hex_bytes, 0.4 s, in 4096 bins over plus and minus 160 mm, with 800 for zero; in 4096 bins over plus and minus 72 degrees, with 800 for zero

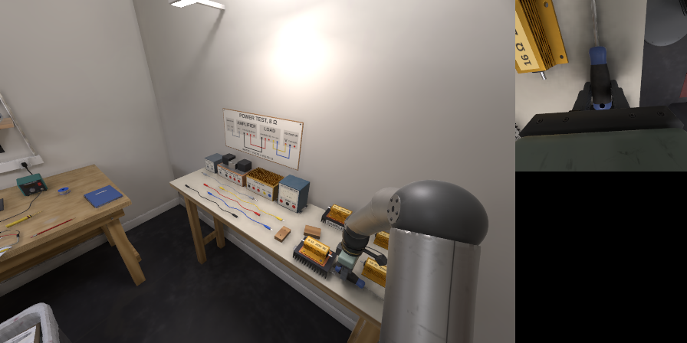R 321 658 444, 3 100 -3, -67 0 -75, 32. Base. Camera 684, 0 47 88, 100 0 0

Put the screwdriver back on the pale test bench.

7E67FD8957F57D8801909800800800
